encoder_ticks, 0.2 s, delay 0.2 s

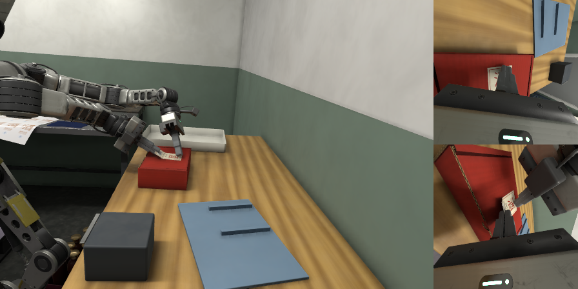R joints 93 -11 -108 79 -146 68 9, 540 170 85, 83 21 -52, 51 11 86, 0. L joints 71 42 -62 75 -93 65 32, 614 187 84, 39 -48 -79, -1 -86 51, 0. Torso joints 318. Base. Camera 893 -745 411, -16 94 -29, 98 18 7
3102,1924,818,2944,381,2819,2150,0,2853,2521,1342,2906,990,2789,2416,0,318,0,0,2048

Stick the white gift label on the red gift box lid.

3110,1928,823,2958,387,2828,2149,13,2847,2519,1341,2901,989,2782,2411,0,318,0,0,2048
